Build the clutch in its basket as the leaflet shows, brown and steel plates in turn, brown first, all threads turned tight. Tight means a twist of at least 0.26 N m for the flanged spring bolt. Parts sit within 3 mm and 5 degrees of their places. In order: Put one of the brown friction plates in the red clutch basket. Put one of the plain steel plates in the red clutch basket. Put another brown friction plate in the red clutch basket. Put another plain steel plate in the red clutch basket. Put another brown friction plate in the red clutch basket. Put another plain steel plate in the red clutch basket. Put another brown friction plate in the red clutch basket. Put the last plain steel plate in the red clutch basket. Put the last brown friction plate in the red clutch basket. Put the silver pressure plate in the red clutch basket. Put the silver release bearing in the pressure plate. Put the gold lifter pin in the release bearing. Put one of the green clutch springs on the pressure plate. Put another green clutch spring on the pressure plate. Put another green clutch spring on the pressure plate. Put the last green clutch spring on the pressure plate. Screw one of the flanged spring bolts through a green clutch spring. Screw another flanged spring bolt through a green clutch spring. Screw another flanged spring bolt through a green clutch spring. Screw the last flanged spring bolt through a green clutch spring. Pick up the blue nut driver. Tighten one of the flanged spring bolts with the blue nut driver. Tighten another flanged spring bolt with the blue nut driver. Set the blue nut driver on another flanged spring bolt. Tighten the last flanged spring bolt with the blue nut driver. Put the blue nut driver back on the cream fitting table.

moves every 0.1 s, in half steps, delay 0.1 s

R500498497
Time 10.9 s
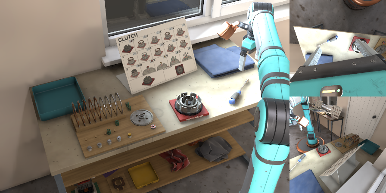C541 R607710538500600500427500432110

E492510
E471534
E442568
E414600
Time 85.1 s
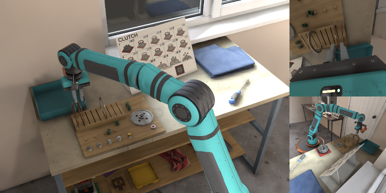C541 R421743521498600499408498461016

R503504499
R503514499
R502526501501500498500
R502534501
R502532501
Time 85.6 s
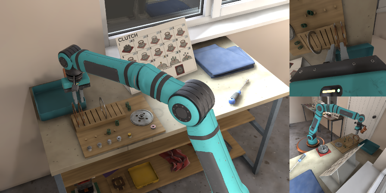C541 R421745521498600499408498461016

R503526499
R503514499
hold
hold
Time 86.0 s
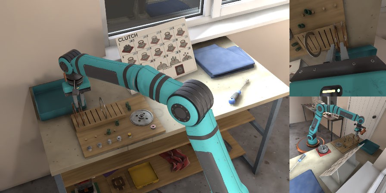C541 R421750521499600499408499461016

hold
R503496499502498501484
hold
hold
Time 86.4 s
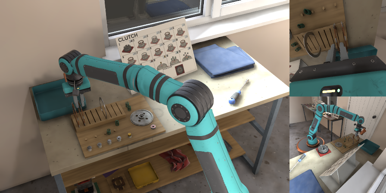C541 R421750521499600500408499460002

R502498501
R502496501
R502488501
R503472499
R504442500
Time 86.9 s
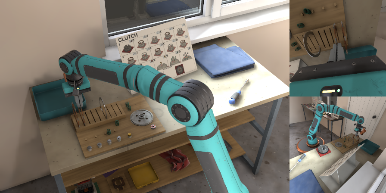C541 R421750521498600500408498460002

R504410500
R506376501499502502500
R513356501
R535366504499506508500
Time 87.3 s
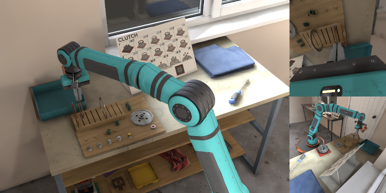C541 R421738521498600500408498460002

R563394510500508515500
R602440515501514529500
R634476520502520538500
R657502522502524544500
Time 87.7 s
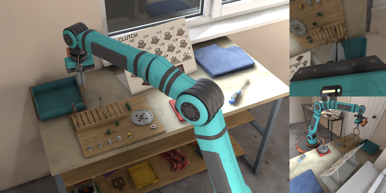C541 R432719523488599500407489465002

R664512522503524546500
R665518521502524547500
R664520522501524546500
R666522522503526546500
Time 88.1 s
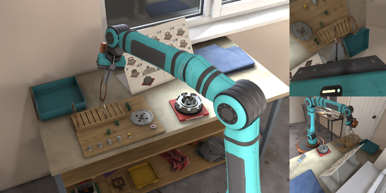C541 R459721527462592504409464478002

R665524521502526546500
R665526520503526545500
R665526519502526547500
R667528518502528547500
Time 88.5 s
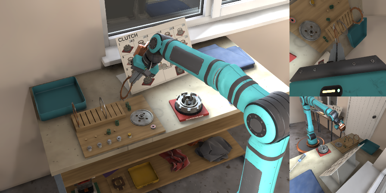C541 R487725531439578512421440490002

R667528520503528549500
R667530518503528548500
R665532520502528548500
R666534518502528548500
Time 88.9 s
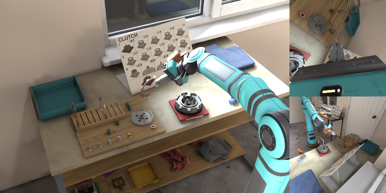C541 R511730534424561522438422500002

R665534520502528550500
R660536518502526550500
R650542518502524546500
R619556515502520538500
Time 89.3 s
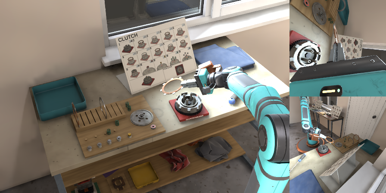C541 R539736537414537536463407507002

R585566508501514527500
R546566505501508515500
R518554501501502506500
R504534498
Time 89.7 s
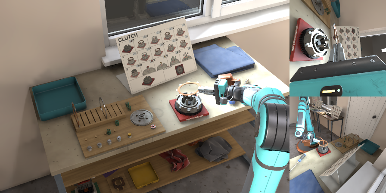C541 R557747540413520545482402509002

hold
hold
hold
R499498498
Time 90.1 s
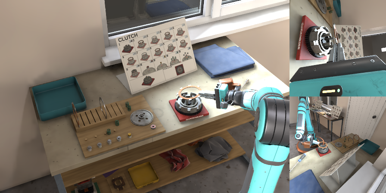C541 R557751540413520545482402509002

hold
hold
hold
R498498496
R497498495
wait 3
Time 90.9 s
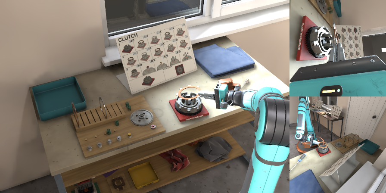C541 R557751539413520545482402509002

R499504498
R499512498501500502500
R499524498
R499532498502500504500
R500534500
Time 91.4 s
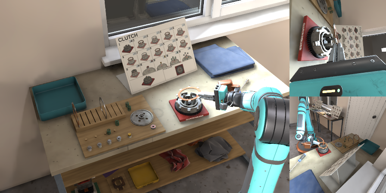C541 R556754539413520545483402509002

R501534497
R501530497
R501524497
R499516498
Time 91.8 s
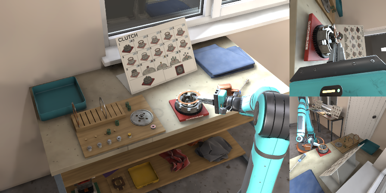C541 R557759539413518545484402509002

R499510498
hold
hold
hold
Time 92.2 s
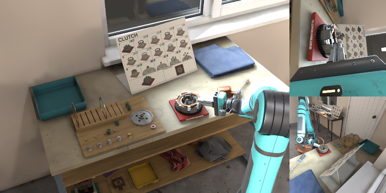C541 R556762539413518545484402509002

R501498497500500500510
R501498497500500500507
hold
hold
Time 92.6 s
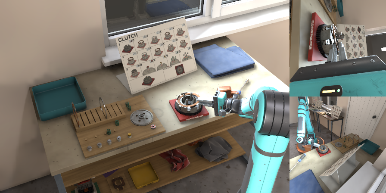C541 R556762539413518545484402509008

hold
R501496497
R503496496
R508494494
R515490490
R522476486
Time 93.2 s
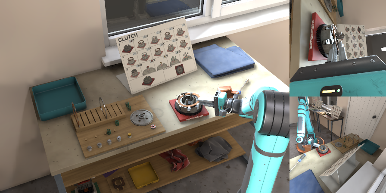C541 R558761539413519545484402509008

R524460485
R516434487499498498500
R499418489500496496508
R461418491501492484500
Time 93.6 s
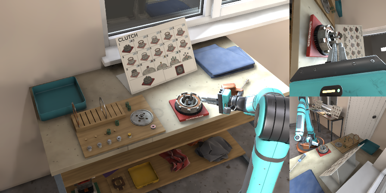C541 R561754537413519545483402509012

R423432490500486473500
R382456491499478459500
R355474491498474450500
R343486491498472445500
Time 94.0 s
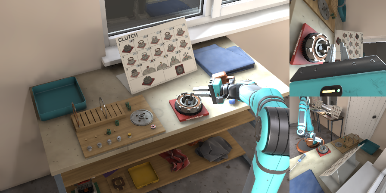C541 R547744536413534537466406507016

R339488489500470445500
R340490489499470444500
R337490491500470444500
R336490491499470444500
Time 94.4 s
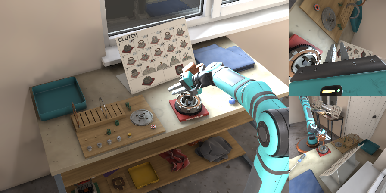C541 R520743535424561522437422500016

R336490491499470444500
R336492490499470444500
R338492491499470446500
R338490491499470445500
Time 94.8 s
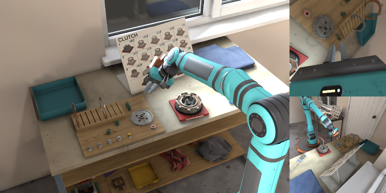C541 R493742534445583510416446488016

R339490491499470447500
R339490490499472447500
R342492491499472446500
R357502491499474452500
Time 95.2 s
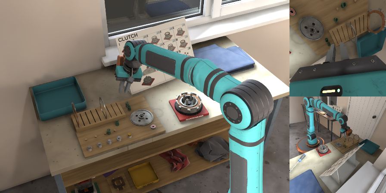C541 R466740533473596502407475473016

R378512493498478460500
R417520494497484471500
R453522495
R482516497499496493500
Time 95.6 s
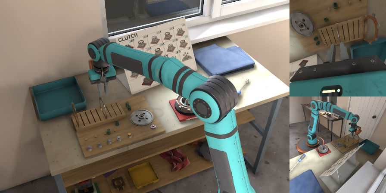C541 R445743532497600499408497461016

hold
hold
hold
hold
hold
